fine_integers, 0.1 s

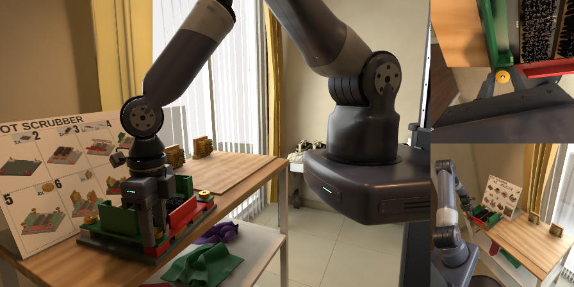R 523 116 52, 0 -1 -100, -32 -95 0, 36. Base. Camera 417 586 314, -4 -98 -20, -100 5 -6
52294,11589,5195,30933,-5152,61,3620,0,0,0

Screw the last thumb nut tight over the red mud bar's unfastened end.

52245,11457,5133,30915,-5192,52,258,1,2,-4
